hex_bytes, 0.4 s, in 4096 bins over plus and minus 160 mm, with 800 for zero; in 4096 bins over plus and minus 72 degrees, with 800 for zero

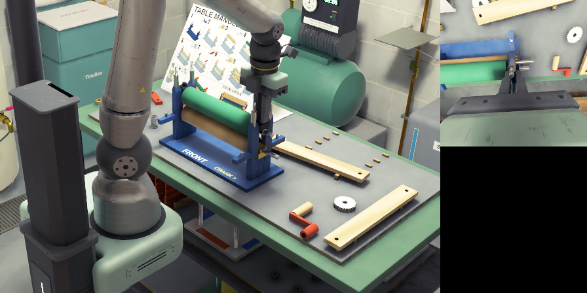R 115 714 1404, 0 100 0, 70 0 -71, 10. Base. Camera 904, 1 50 87, 100 -2 0

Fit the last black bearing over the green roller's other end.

7F98008018007FA801C53800800800
